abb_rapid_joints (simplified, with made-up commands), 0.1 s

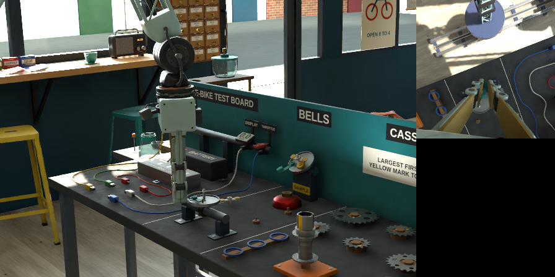R joints 21 30 128 0 22 8, 574 -211 93, 0 0 -100, 49 87 0, 15. Torso joints 159. Camera -331 -1554 616, 58 78 -23, 80 -60 -3
MoveAbsJ [21.2,29.7,127.8,-0.1,22.2,8.2], v10, fine, tool0;
g_MoveTo 14.8;
Set_torso [159.4];

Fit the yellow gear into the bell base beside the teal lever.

MoveAbsJ [21.1,29.2,127.7,-0.1,22.9,8.0], v20, fine, tool0;
